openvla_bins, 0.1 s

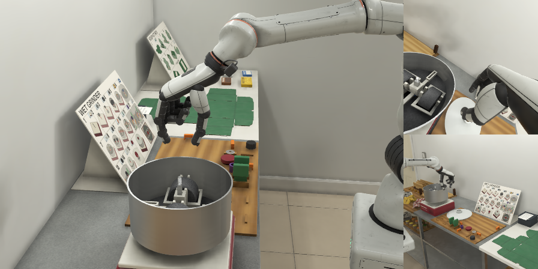R -52 7 1181, -3 93 38, -99 -7 8, 31, tips 21 31 177, 22 104 178, 9 62 106, -14 57 94, -30 55 85. Base. Camera 1541, 1 -91 -41

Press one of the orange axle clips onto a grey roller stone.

128 126 147 129 128 128 32 128 130 128 128 125 128 128 128 128 128 128 128 128 128 128 128 128 128
